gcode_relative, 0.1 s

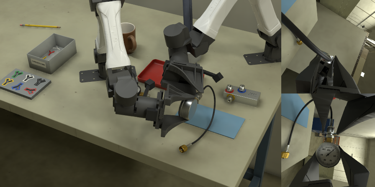R 448 -99 140, 23 96 -13, -25 19 95, 62. L 400 -61 140, 99 -10 -11, 14 28 95, 40. Camera 1406 -337 969, -78 9 -62, 13 99 -3

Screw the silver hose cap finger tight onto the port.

T1 G91 G1 X0.0 Y0.0 Z0.0 A0.0 B0.0 C0.0 S56.9
T2 G91 G1 X-0.1 Y0.1 Z-0.3 A-9.9 B7.6 C-1.3 S40.1
